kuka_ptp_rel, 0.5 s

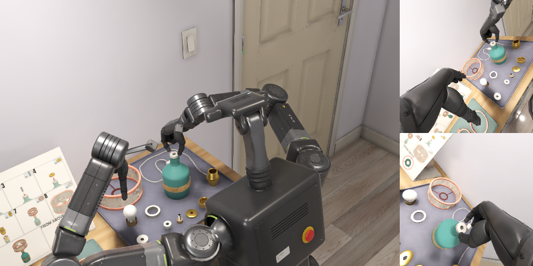R joints 113 28 -74 112 72 -89 63, 499 -22 946, 0 0 -100, 94 34 0, 16, tips 15 25 124, 15 68 126, 7 43 74, -10 40 65, -21 39 59. L joints 125 71 -56 124 108 -98 35, 365 256 1056, 0 0 -100, -91 42 0, 96, tips 15 12 123, 21 -106 124, 4 -106 125, -13 -107 122, -28 -104 102. Torso joints 139. Base. Camera -534 694 1910, 63 -51 -58, -65 -76 -3

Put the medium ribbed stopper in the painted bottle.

R: PTP_REL {A1 0.48, A2 -0.74, A3 -0.46, A4 0.10, A5 -0.87, A6 -1.87, A7 3.87}
R: GRIP(5.4)
R: SET_thumb({thumb_x 0.1, thumb_y 1.0, thumb_z 0.1})
R: SET_index({index_x 0.3, index_y -1.8, index_z -0.1})
R: SET_middle({middle_x 0.1, middle_y -0.5, middle_z 1.2})
R: SET_ring({ring_x 0.0, ring_y 0.1, ring_z 0.6})
R: SET_little({little_x -0.5, little_y 0.3, little_z 1.1})
